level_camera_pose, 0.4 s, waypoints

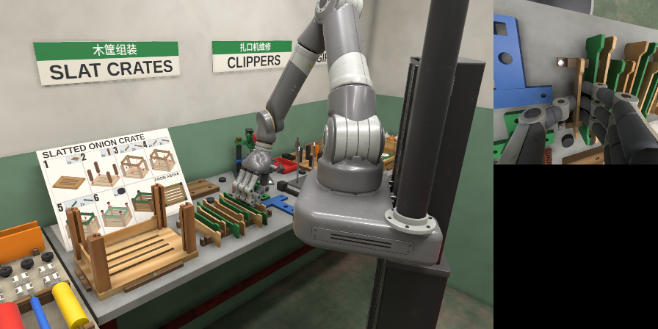R 15 527 1083, -23 95 -19, -72 -30 -63, 1, tips 0 -10 174, 30 15 177, 0 15 177, -30 15 177. Base. Camera 570, 0 34 94, 100 0 0
R504632521477595481428470437001t500500500i500500500m500500500r500500500 B500500500

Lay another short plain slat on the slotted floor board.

R504630520478596482428472437000t500510495i500494498m500495498r500494498 B500500501
